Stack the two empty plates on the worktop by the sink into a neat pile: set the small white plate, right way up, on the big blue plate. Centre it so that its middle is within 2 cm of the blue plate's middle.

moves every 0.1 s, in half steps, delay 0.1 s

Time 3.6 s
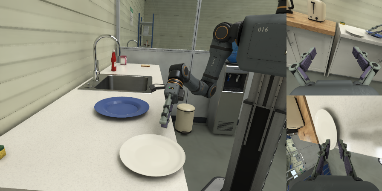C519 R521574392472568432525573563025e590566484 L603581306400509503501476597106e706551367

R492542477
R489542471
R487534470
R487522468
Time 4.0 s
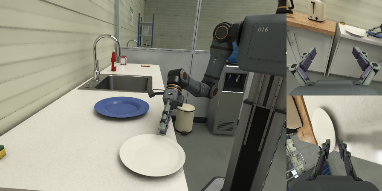C519 R520580389473568432525574563025e592567481 L603581306400509503501476597106e706551367

R489510471500500500500
R491502476
R493502486
hold
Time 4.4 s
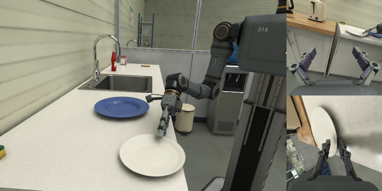C519 R518583383473568432525574563025e591566476 L603581306400509503501476597106e706551367

hold
R500500500500500500474
hold
hold
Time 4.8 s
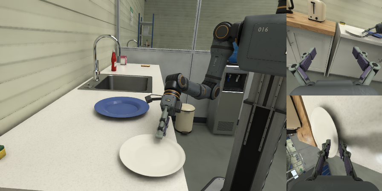C519 R518583383473568432525573563025e591566474 L603581306400509503501476597106e706551367

hold
hold
hold
hold
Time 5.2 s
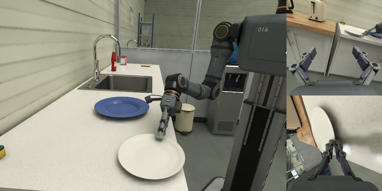C519 R518583382473568432525574563005e591566474 L603581306400509503501476597106e706551367

hold
R500490504
R500474504
R500450504
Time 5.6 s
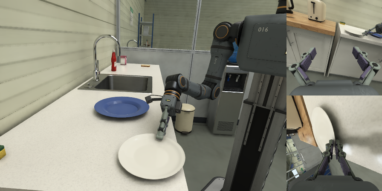C519 R518583382472567431525575562005e591566475 L603581306400509503501476597106e706551367

R498430504500500500500
R494418513495504502500
R491420526492510503500
R487434536489514504500
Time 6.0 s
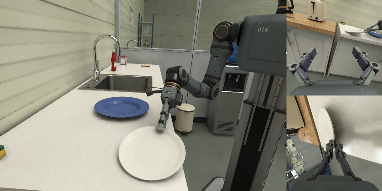C519 R518574383472568432526574563004e589565473 L602581306400509503501476597106e706551367

R487450536489516504500
R491472526492512503500
hold
hold
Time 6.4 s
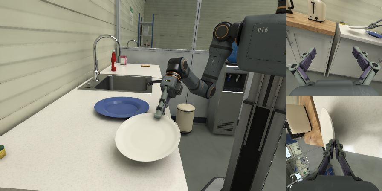C519 R515565388466565432529576558004e587565477 L603581306400509503501476597106e706551367

hold
hold
hold
R494488519492508503500
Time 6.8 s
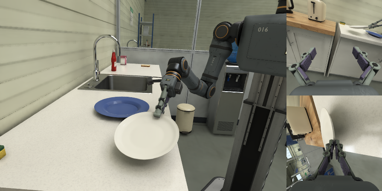C519 R515565388465565432530576557004e587565478 L603581306400509503501476597106e706551367

R485480535489516506500
R473476558488528508500
R465478572491536507500
R461486581493542506500
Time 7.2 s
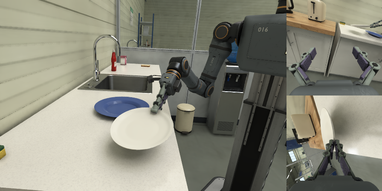C519 R512563394457561433533580551004e587566483 L603581306400509503501476597106e706551367

R459490585494544504500
R461496585496544505500
R463496584496544505500
R470498585496546505500
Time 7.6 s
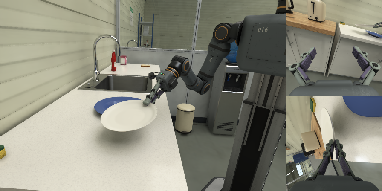C519 R506562407440558445543581539004e585564494 L603581306400509503501476597106e706551367

R473498587497546503500
R480498587498546504500
R482498588498546504500
R487500590498546504500
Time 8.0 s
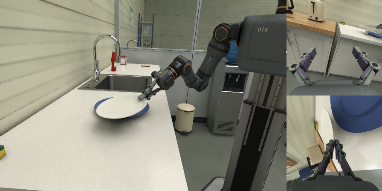C519 R501562421428557462551582526004e585563502 L603581306400509503501476597106e706551367

R489498591498546504500
R494502595498546504500
R494502593500546504500
R497512588500544504500
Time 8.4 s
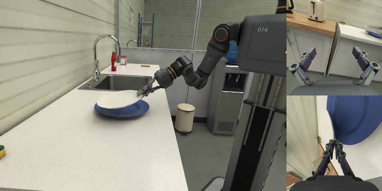C519 R500562435420556481555583512004e586561509 L602581306400509503501476597106e706551367

R499520578500538504500
R501530559500528504500
R500534541501518503500
R500526524499510502500
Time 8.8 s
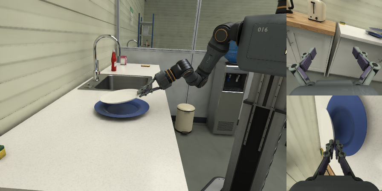C519 R499566447417555498555583501004e588560513 L602581306400509503501476597106e706551367

hold
R502502505
R501498503501500503500
hold
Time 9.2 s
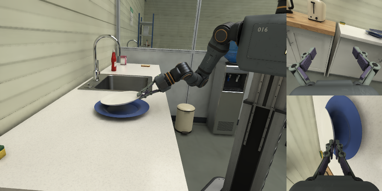C519 R499569449417556500556583499004e589560514 L602581306400509503501476597106e706551367

hold
hold
R503514503501502503500
R505532504
R505546504
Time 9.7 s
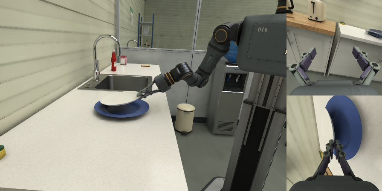C519 R499569449417555501555583499004e590560513 L602581306400509503501476597106e706551367

R505542504501500503500
R503534503
R503522503
R504514502
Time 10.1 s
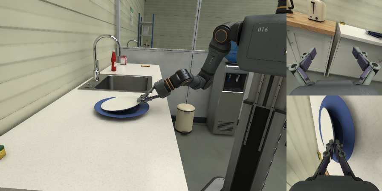C519 R499576449416555502555584499004e595562511 L602581306400509503501476597106e706551367

hold
hold
hold
hold
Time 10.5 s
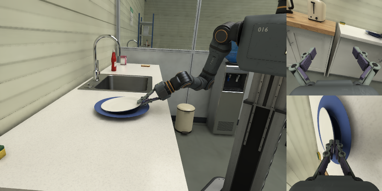C519 R500579449416554502554584500004e597562511 L603581306400509503501476597106e706551367

R499498502499500497510
hold
hold
hold
R501498503
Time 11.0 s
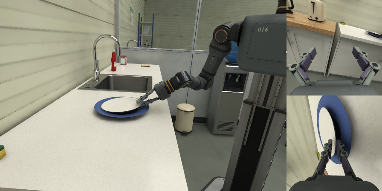C519 R499579449417555502555583499016e596562511 L603581306400509503501476597106e706551367

hold
R507498503
R516496503
R530494502
R540490502
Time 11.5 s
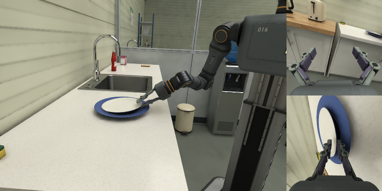C519 R500579449417556502556583499016e597562511 L602581306400509503501476597106e706551367

R545478502501502498514
R540458502500506496500
R536436502500512491540
R533416504499518487540
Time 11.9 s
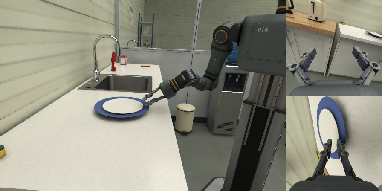C519 R507575449417556502556583499017e604563508 L603581306400509503501476597106e706551367

R532410503499518487540
R530416502499518487540
R521436502500514491540
R512462503501508494540
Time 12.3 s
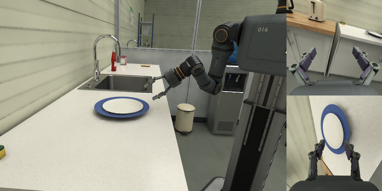C519 R512562449422562509561579493066e604566496 L602581306400509503501476597106e706551367

hold
hold
hold
hold
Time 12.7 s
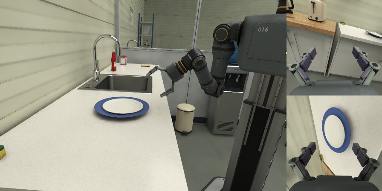C519 R513558449424564512563577491106e604567489 L603581306400509503501476597106e706551367

R501498503
hold
hold
hold
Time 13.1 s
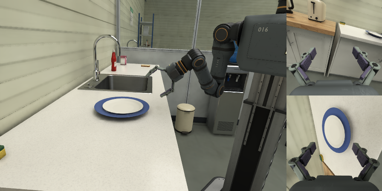C519 R513557449424564512563577491106e604567489 L603581306400509503501476597106e706551367

hold
hold
hold
hold
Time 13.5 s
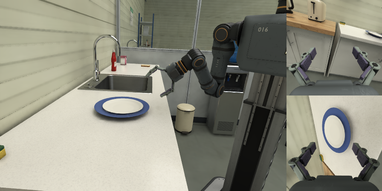C519 R513557449424564512563577491106e604567489 L603581306400509503501476597106e706551367

done
